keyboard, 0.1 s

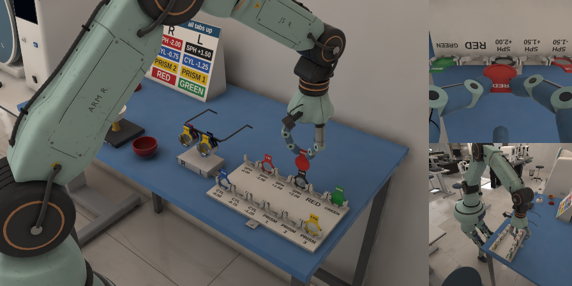R 192 562 783, 0 100 1, -35 -1 94, 43, tips 0 -17 147, 15 9 147, -47 27 147. Base. Camera 688, -1 57 82, 100 2 0

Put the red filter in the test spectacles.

> a21 r7 w7 x15
